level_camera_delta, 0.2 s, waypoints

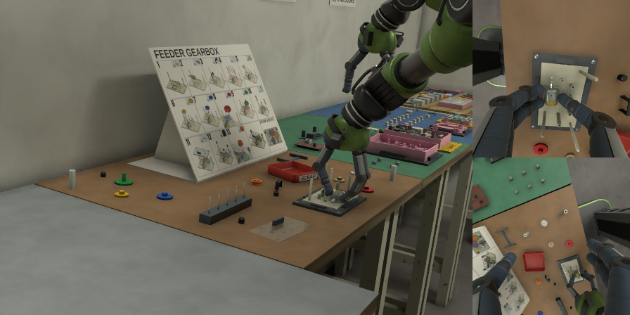R 320 185 1430, 1 100 0, 70 -1 -72, 109, tips 0 -64 146, 12 62 146, -12 62 146. L 236 361 1212, -2 100 -1, -86 -1 51, 20, tips 0 19 145, 12 -19 147, -12 -17 146. Base. Camera 391, 2 25 97, 100 -9 0

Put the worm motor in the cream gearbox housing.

R500500500500500500501t500500500i500500500m500500500 L500497500500500500501t500500500i500499500m500499500 B500500500
